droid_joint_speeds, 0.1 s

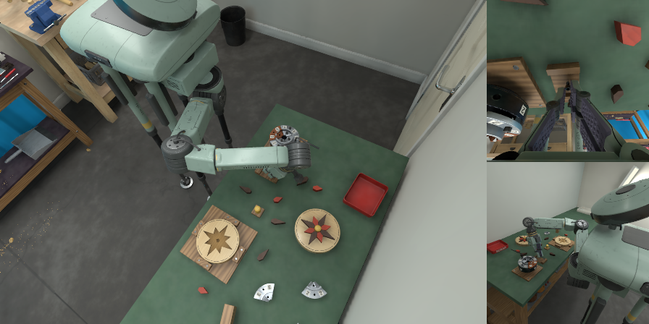R joints 73 110 -88 106 -53 107 42, 573 -131 42, -44 5 -90, -12 -99 0, 8. Torso joints 569. Base. Camera 824 -537 996, -33 36 -87, 85 52 -11

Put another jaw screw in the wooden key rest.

[0.01, -0.01, 0.00, 0.02, -0.01, -0.01, 0.00, 0.93, 0.000, 0.000, 0.000, 0.00]
